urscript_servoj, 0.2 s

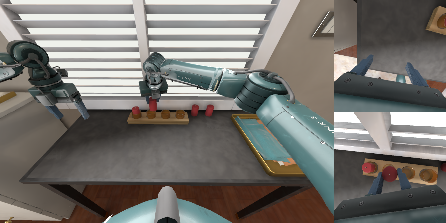R joints 96 3 -87 69 -105 77 -131, 583 71 143, 42 15 -90, 33 -95 0, 38. L joints 107 67 -92 101 -81 101 -146, 436 357 165, 1 -1 -100, -1 -100 1, 90. Torso joints 255. Base. Head 0 38. Camera 116 0 435, 79 0 -62, 0 -100 0
servoj([1.6678, 0.0526, -1.5179, 1.2083, -1.8413, 1.3492, -2.2900]) # right
rq_move(167) # right
servoj([1.8607, 1.1777, -1.6049, 1.7645, -1.4131, 1.7668, -2.5486]) # left
rq_move(45) # left
set_torso([0.255])
set_base([0.000, 0.000, 0.0000])
set_head([-0.0002, 0.6641])

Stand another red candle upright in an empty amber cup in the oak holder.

servoj([1.6574, 0.0210, -1.5247, 1.1659, -1.8487, 1.3349, -2.2982]) # right
rq_move(175) # right
set_head([-0.0030, 0.6655])
